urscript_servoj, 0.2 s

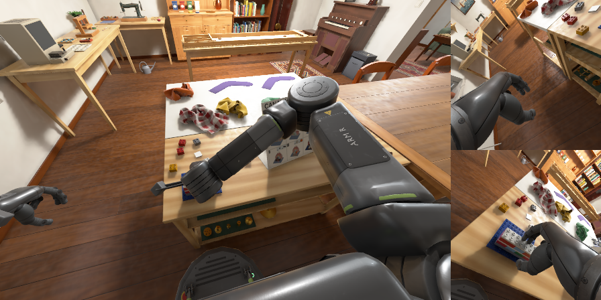R joints 98 14 -112 124 -133 86 -62, 372 6 96, 1 0 -100, 100 0 1, 46, tips 15 17 124, 24 78 126, 6 79 126, -10 40 66, -22 39 60. L joints 65 103 -77 124 71 -40 26, 360 431 130, 0 0 -100, -100 9 0, 42, tips 15 -18 124, 24 -75 125, 7 -75 126, -10 -41 66, -21 -39 60. Torso joints 278. Base. Head -13 46. Camera 94 -16 585, 64 -16 -75, -23 -97 1
servoj([1.7020, 0.2421, -1.9513, 2.1608, -2.3175, 1.5048, -1.0848]) # right
rq_move(133) # right
set_thumb([0.015, 0.017, 0.124]) # right
set_index([0.024, 0.078, 0.126]) # right
set_middle([0.006, 0.079, 0.126]) # right
set_ring([-0.010, 0.040, 0.066]) # right
set_little([-0.022, 0.039, 0.060]) # right
servoj([1.1406, 1.7902, -1.3449, 2.1626, 1.2456, -0.7047, 0.4500]) # left
rq_move(143) # left
set_thumb([0.015, -0.018, 0.124]) # left
set_index([0.024, -0.075, 0.125]) # left
set_middle([0.007, -0.075, 0.126]) # left
set_ring([-0.010, -0.041, 0.066]) # left
set_little([-0.021, -0.039, 0.060]) # left
set_torso([0.278])
set_base([0.000, 0.000, 0.0000])
set_head([-0.2344, 0.8030])

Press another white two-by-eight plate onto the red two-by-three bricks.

servoj([1.7194, 0.2523, -1.9329, 2.1658, -2.2874, 1.4992, -1.1058]) # right
rq_move(131) # right
set_middle([0.006, 0.078, 0.126]) # right
set_ring([-0.010, 0.041, 0.066]) # right
set_little([-0.021, 0.039, 0.060]) # right
servoj([1.1417, 1.7923, -1.3439, 2.1657, 1.2447, -0.7061, 0.4517]) # left
set_little([-0.021, -0.039, 0.059]) # left
